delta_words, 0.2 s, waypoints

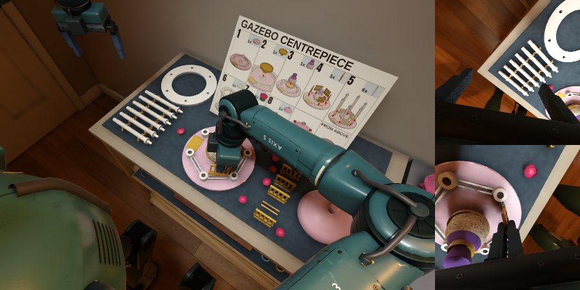R 10 558 281, -15 98 -10, 0 -10 -100, 4. L -316 418 553, 1 100 0, 100 -1 -8, 110. Base. Camera 647, 0 85 53, 100 0 0

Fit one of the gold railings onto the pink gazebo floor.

R right 1 down 4 tipaway 0 close 4 L right 0 B500500500
